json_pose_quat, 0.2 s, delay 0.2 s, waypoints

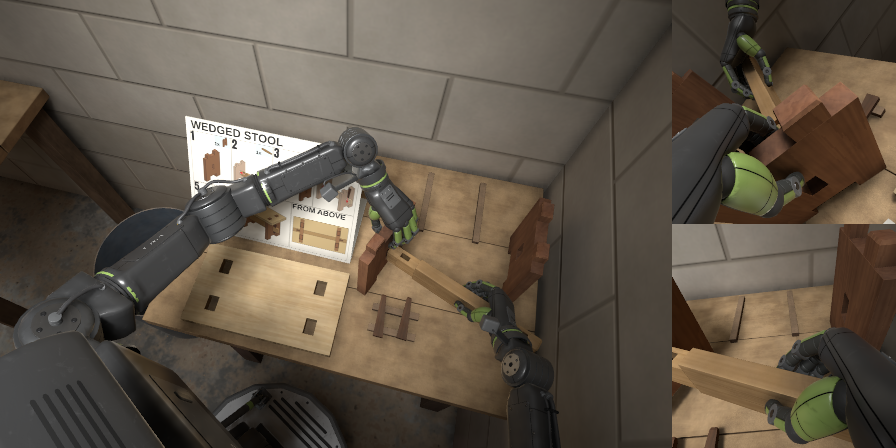R 584 -150 114, -7 66 -75, 99 12 1, 21, tips 18 35 123, 23 70 125, 4 70 124, -12 82 122, -28 84 109. L 574 60 159, -7 -3 -100, 1 100 -3, 18, tips 20 -37 123, 23 -70 125, 4 -68 124, -12 -81 122, -27 -82 109. Base. Camera 203 -159 1036, 33 32 -89, 67 -74 -2
{"right": {"position": [0.584, -0.150, 0.114], "rotation": [0.261, -0.619, -0.702, -0.237], "gripper": 0.021, "thumb": [0.018, 0.035, 0.123], "index": [0.023, 0.070, 0.125], "middle": [0.004, 0.070, 0.124], "ring": [-0.012, 0.082, 0.122], "little": [-0.028, 0.084, 0.109]}, "left": {"position": [0.574, 0.060, 0.159], "rotation": [0.033, -0.004, -0.999, 0.015], "gripper": 0.018, "thumb": [0.020, -0.037, 0.123], "index": [0.023, -0.070, 0.125], "middle": [0.004, -0.068, 0.124], "ring": [-0.012, -0.081, 0.122], "little": [-0.027, -0.082, 0.109]}, "base": [0.000, 0.000, 0.000]}

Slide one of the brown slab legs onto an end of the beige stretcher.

{"right": {"position": [0.584, -0.140, 0.115], "rotation": [0.260, -0.620, -0.702, -0.234], "gripper": 0.006, "thumb": [0.019, 0.056, 0.114], "index": [0.023, 0.060, 0.122], "middle": [0.004, 0.061, 0.120], "ring": [-0.012, 0.081, 0.122]}, "left": {"position": [0.573, 0.060, 0.155], "rotation": [0.036, 0.003, -0.999, 0.009], "gripper": 0.003, "thumb": [0.021, -0.063, 0.110], "index": [0.022, -0.055, 0.121], "middle": [0.005, -0.056, 0.119], "ring": [-0.013, -0.081, 0.122]}}
